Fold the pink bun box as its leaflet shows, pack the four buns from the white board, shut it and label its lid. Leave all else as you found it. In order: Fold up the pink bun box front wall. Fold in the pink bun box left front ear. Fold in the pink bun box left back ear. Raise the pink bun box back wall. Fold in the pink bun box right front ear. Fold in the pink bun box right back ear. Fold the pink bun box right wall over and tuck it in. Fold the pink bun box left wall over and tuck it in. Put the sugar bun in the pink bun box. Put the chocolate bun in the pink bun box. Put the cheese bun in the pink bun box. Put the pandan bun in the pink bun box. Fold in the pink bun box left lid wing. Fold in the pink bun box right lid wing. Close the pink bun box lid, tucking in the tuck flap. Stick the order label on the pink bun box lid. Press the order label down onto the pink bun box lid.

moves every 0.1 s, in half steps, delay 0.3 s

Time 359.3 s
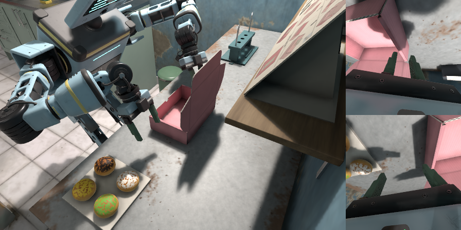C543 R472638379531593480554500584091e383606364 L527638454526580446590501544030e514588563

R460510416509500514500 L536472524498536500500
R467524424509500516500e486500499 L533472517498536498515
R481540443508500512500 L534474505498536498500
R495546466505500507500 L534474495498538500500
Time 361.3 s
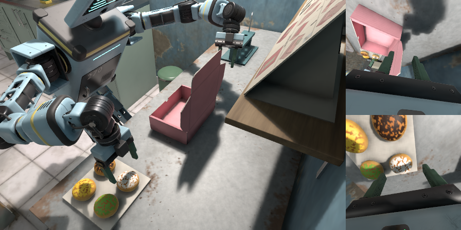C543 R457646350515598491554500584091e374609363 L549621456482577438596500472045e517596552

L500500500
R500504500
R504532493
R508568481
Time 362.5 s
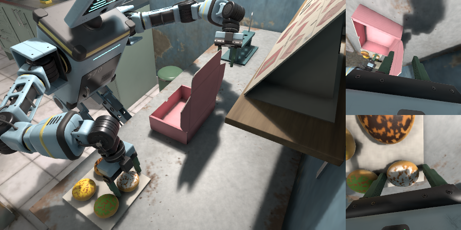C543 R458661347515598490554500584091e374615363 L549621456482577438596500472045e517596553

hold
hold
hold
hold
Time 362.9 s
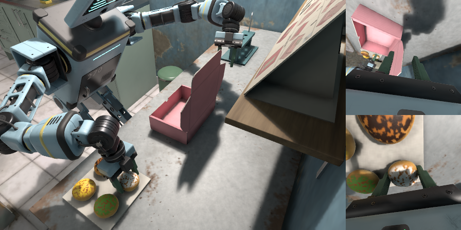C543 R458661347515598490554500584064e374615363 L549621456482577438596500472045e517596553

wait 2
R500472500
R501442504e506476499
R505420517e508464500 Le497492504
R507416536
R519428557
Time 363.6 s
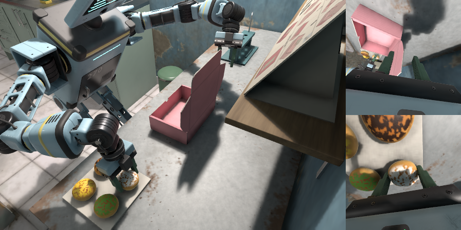C543 R458655347515598490554500584064e374612363 L549621456482577438596500472045e517596553

R532446574
R549470578
R564484575
R571494574e579488521
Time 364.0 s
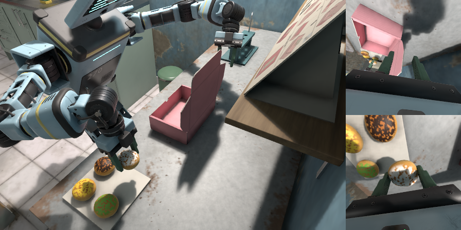C543 R462640359515598491554500584064e380607364 L549620456482577438596500472045e517595553

R573494572e578484526
R573494572e577486530 Le500498500
R575496573e577490534
R571504574e577496541
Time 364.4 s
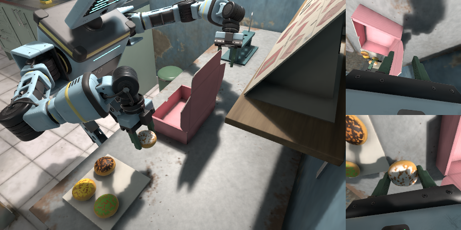C543 R477638375514599491554500584064e396604368 L549621456482577438596500472045e517594553

R570494576e573492544
R565498581e568490547
R557506581
R558494584
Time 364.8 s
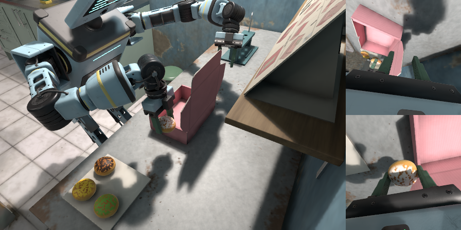C543 R493636391515598491554500584064e412601377 L549620456482576438596499472045e517594553

R554502587
R553502589
R553502589
R554506585e556488575
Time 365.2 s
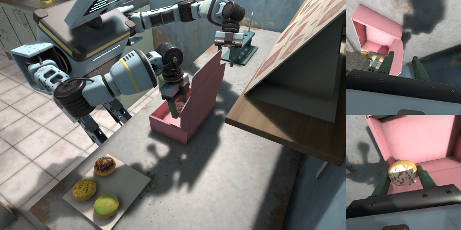C543 R505637409515598491554500584064e427601389 L549621456482577438596500472045e517595553

R553512578
R542530554
R529544526
R515532505
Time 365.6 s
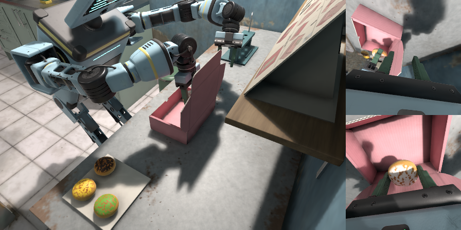C543 R517639428515598491554500584064e439599405 L549620456482577438596500472045e517594553

hold
hold
hold
hold
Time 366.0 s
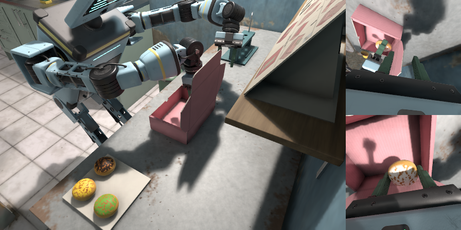C543 R521645431515598491554500584064e441603409 L549621456482577438596500472045e517594553

hold
hold
hold
hold
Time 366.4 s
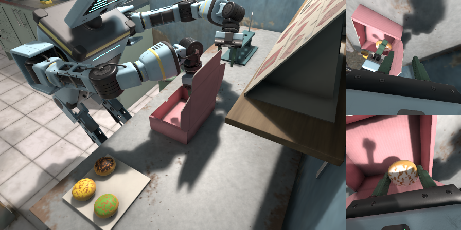C543 R521645431515598491554500584064e441603409 L549621456482577438596500472045e517594553

R509498496
R514498491
R511500494
hold
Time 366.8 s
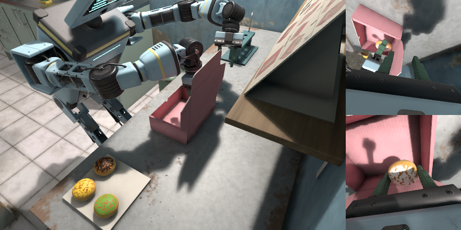C543 R521645431515598491554500584064e442603410 L549621456482577438596500472045e517594553

hold
hold
R500544500
R500586500
R500590500
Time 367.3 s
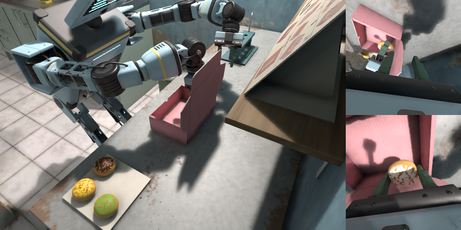C543 R523645430515598491554500584064e442603411 L549621456482577438596500472045e517594553

R500564500
R500534500
R500510500500500500521e502498500
hold
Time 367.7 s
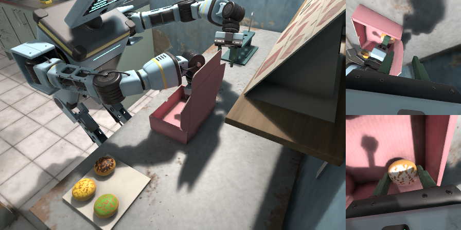C543 R523660430515598491554500584064e442612410 L549621456482577438596500472045e517594553

hold
hold
hold
hold
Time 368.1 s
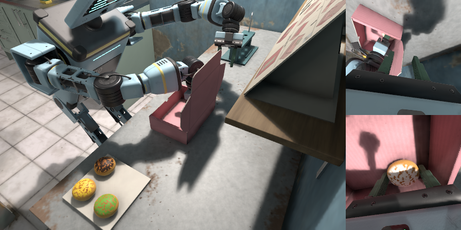C543 R523663430515598491554500584085e442612410 L549621456482577438596500472045e517595553

R495472503500502500500
R489442504500506500500
R484418497500508500500
R479412485500508500500
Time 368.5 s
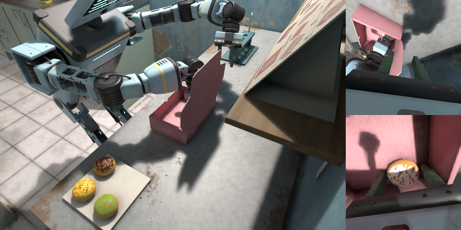C543 R523661430515598491554500584085e442611409 L549621456482577438596500472045e517595553

R465426460500510500500e474460460
R452448437500510502500e459472441
R445470419500510502500e451488431
R446484413500510500500e445494429
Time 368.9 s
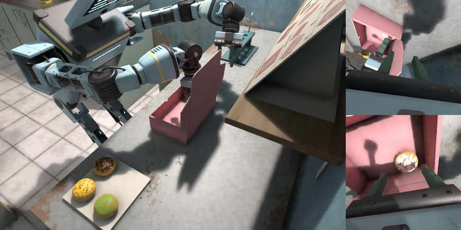C543 R518643427515598489560500580085e439602404 L549621456482577438596500472045e517595553

R447492409502510500500
R449492410500508500500
R447496411500508502500
R443496413500510502505
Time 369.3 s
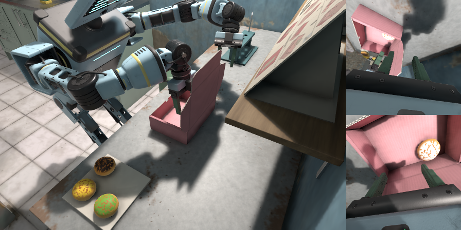C543 R506638408514598489565499576085e427600389 L549620456482577438596500472045e517595553

R435498419500510500500
R425498427500510500500e427500450
R414498439500510500500
R408498452500508500500
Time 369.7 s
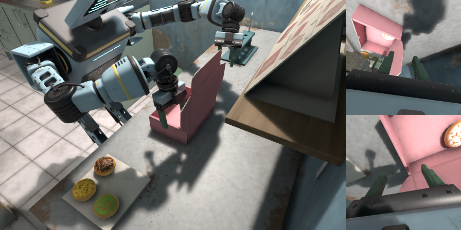C543 R493638390513598488570500571090e414602378 L549621456482577438596500472045e517595553

R403502464500508502500
R400500469500508502500
R399498473500508502500
R397498475500508500500
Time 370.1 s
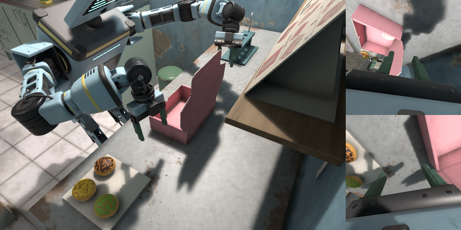C543 R473637379512598487575500566090e395604368 L549621456482577438596500472045e517594553

R399500475502510500500e399500485
R402502472502510502500
R414510460500512502500
R432522451500512500500
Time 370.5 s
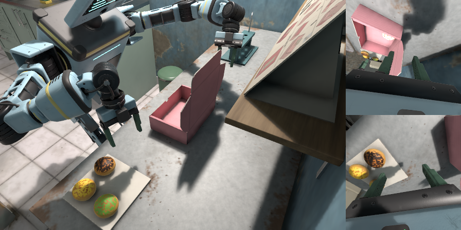C543 R451637373511598486579499561090e373605363 L549621456482577438596500472045e517595553

R462540455502510500500
R488546467
R502532482500502502500
R501512494
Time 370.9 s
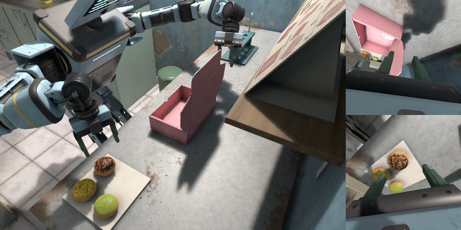C543 R437642364510598486584499555090e357608363 L549620456482577438596500472045e517595553

hold
hold
R500538502
R498574502
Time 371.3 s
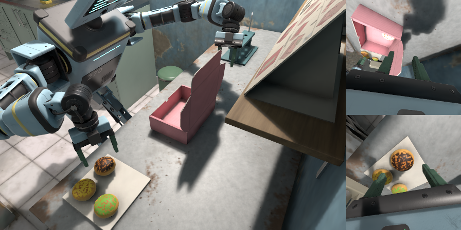C543 R437646362509599485584500554090e357609363 L549621456482577438596500472045e517595553

R498576502
R500552500
R500528500
Re494494501
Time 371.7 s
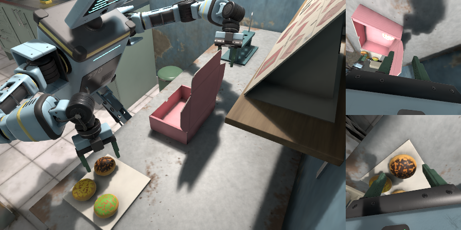C543 R436658362509599485584500554090e355613364 L549621456482577438596500472045e517595553

hold
hold
hold
R500500500500500500474
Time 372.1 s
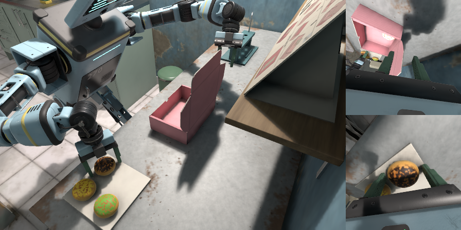C543 R436661362509598485584500554090e355612364 L549620456482576438596500472045e517594553

hold
hold
R500500500500500500497
hold
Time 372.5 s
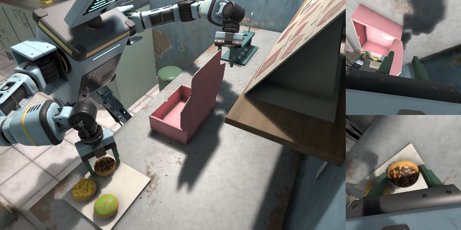C543 R436661362509598485584500554066e355613364 L549621456482577438596500472045e517594553

hold
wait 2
R502470502500498500500
R501440506500496500500
R504420519500492500500
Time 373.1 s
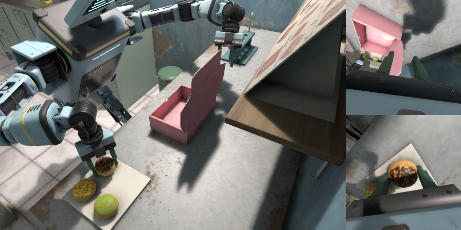C543 R436661362509598485584500554063e355613364 L549621456482577438596500472045e517594553

R511418537500490500500
R523428558500490500500
R534448574500490500500e556476497 Le500500498
R554470574500488500500e576478499
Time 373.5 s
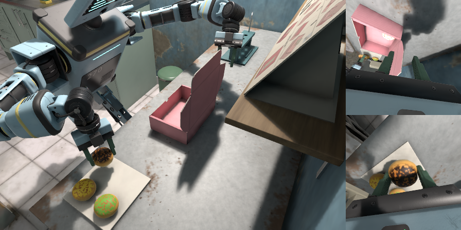C543 R437646366510598486581500558063e357609363 L549621456482577438596500472045e517594553

R572484566500488500500
R586492557500490500500
R591496552500490500500
R591498552500490500500
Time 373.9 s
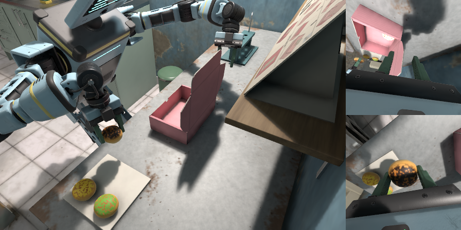C543 R449638381511598487576500565063e373605363 L549621456482577438596500472045e517594553

R589496553500490500500e592488527
R584498558500490500500e585486532
R578498567500490498500
R570500576500490498500
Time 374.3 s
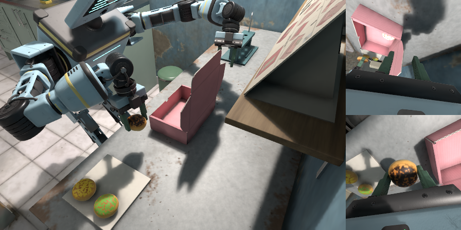C543 R468637393512599487571500570063e395603368 L549621456482577438596500472045e517594553

R565500583500490500500
R560500586500490500500
R555500589500490498500e569492553
R553500589500490498500e562486556
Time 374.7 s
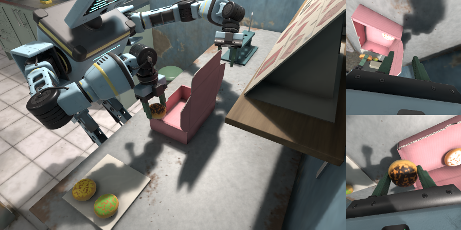C543 R484637409513599489566500575063e413602377 L549621456482577438596500472045e517594553

R553500589500490500500
R556504587500490500500
R555516579500488500500
R544530554500490498500
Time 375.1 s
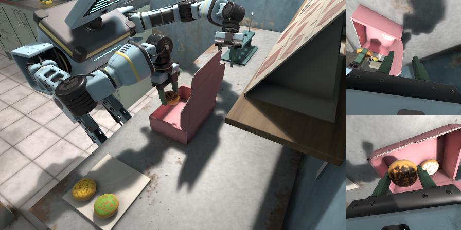C543 R496637428514599490560500580063e428599390 L549620456482577438596500472045e517594553

R529542526500494498500
R513530507500496498500
R504512501
hold
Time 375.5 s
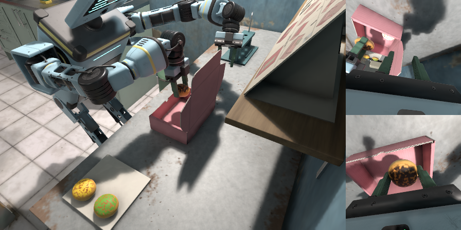C543 R506643440514599490555500584063e437602401 L549621456482577438596500472045e517594553

hold
R504544499
R506586499e501540496
R504590501e500542498
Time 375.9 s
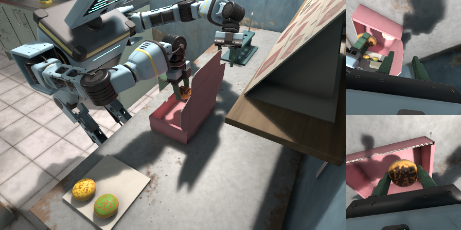C543 R506645441515598490554500584063e437603401 L549621456482577438596500472045e517594553

R502564500e498532498
R500534500
R498512500502500500522
hold
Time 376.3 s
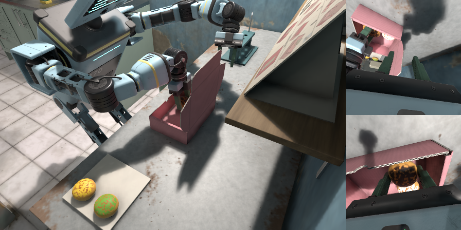C543 R507661441515598490554500584063e437611401 L549620456482577438596500472045e517594553

R500498500500500500500
hold
hold
hold
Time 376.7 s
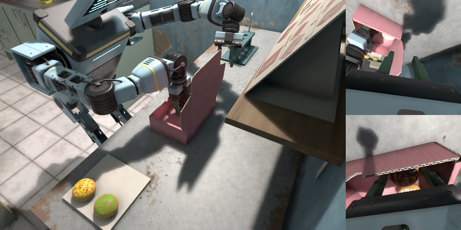C543 R507663441515598491554500584085e437612400 L549621456482577438596500472045e517594553

R495472503
R489442506
R484418499
R479412483
R464424458e469456463
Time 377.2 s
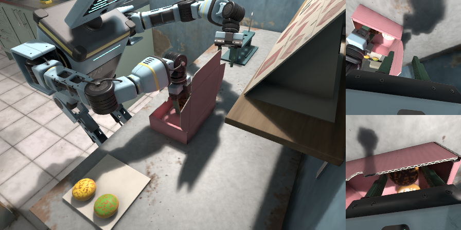C543 R507659441515598491554500584085e437609400 L549621456482577438596500472045e517594553

R450448437
R445470419
R447484411
R448492407
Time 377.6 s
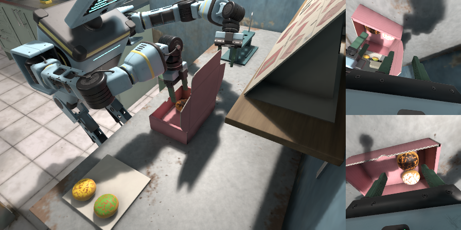C543 R500642435515598491554500584085e430601392 L549621456482577438596500472045e517594553

R447494409e428502442
R445496411e427502448
R443496413500500502505e426500454
R438496416
